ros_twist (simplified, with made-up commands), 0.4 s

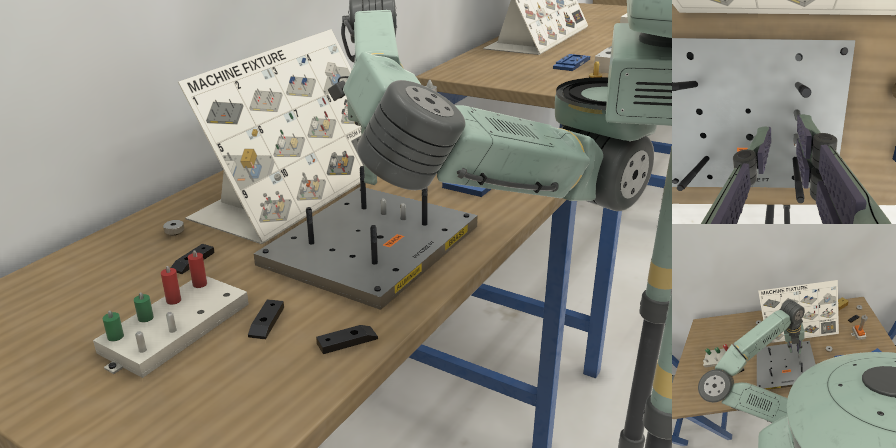R 570 -58 113, 1 0 -100, -29 -96 0, 26. Base. Camera 241 1002 581, 32 -83 -45, -94 -33 -6

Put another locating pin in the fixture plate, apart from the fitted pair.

twist: {linear: {x: 0.084, y: 0.192, z: 0.041}, angular: {x: 0.00, y: 0.00, z: 0.00}}
gripper: {position: 0.026}
cmd_vel: {linear: {x: 0.000, y: 0.000}, angular: {z: 0.000}}
